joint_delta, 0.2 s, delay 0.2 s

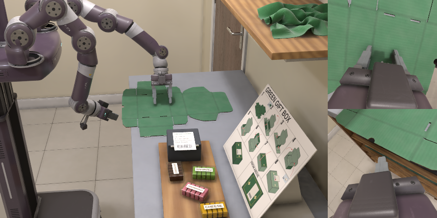R joints -7 55 79 64 -28 -68 -11, 362 -56 845, 61 51 -61, 65 -76 1, 0. L joints -9 88 15 28 37 51 -106, 584 2 880, -1 -48 -88, -100 1 0, 60. Torso joints 871. Base. Camera 460 -1665 1768, 7 87 -49, 100 -9 -2

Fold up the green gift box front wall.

R506450482498480566537500 L500503506489496505509501 T496 B500500500
